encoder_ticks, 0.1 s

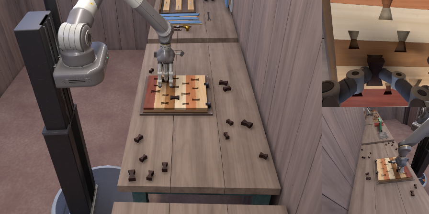R joints -78 64 -45 106 49 50 78, 440 322 70, -1 -8 -100, -8 -99 8, 10, tips 0 -18 176, 30 95 176, 0 16 178, -30 95 176. Torso joints 956. Base. Camera 419 -1309 1077, -1 80 -60, 100 -2 -4
1165,2775,1541,3256,2609,2614,2938,10,0,-18,176,30,95,176,0,16,178,-30,95,176,956,0,0,2048

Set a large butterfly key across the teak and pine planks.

1170,2781,1546,3253,2614,2610,2935,0,0,-9,172,30,95,176,0,2,173,-30,95,176,956,0,0,2048
